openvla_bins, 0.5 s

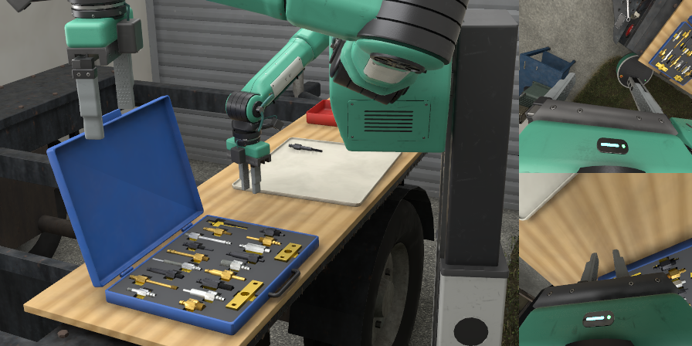R -21 34 1948, 6 92 38, 70 23 -68, 28. L -182 -73 956, 4 93 37, 15 -37 92, 110. Base. Camera 827, -4 -93 -37

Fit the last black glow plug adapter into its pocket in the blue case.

141 116 156 132 195 154 65 128 128 128 128 128 128 255 128 128 128
